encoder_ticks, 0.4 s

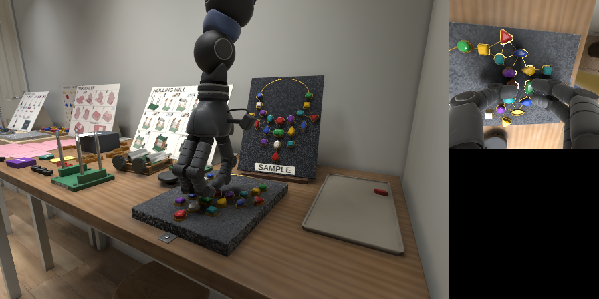R joints 2 99 -99 120 4 -17 -29, 5 -623 42, -5 9 -100, -44 89 10, 23, tips 0 -23 159, 15 22 160, -15 24 162. Torso joints 946. Base. Camera -388 -424 228, 84 -50 -23, -51 -86 -1
2071,3174,926,3418,2093,1857,1713,23,0,-23,159,15,22,160,-15,24,162,946,0,0,2048

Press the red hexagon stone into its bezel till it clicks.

2072,3158,930,3403,2083,1859,1720,22,0,-23,159,15,21,161,-15,21,160,946,0,0,2048
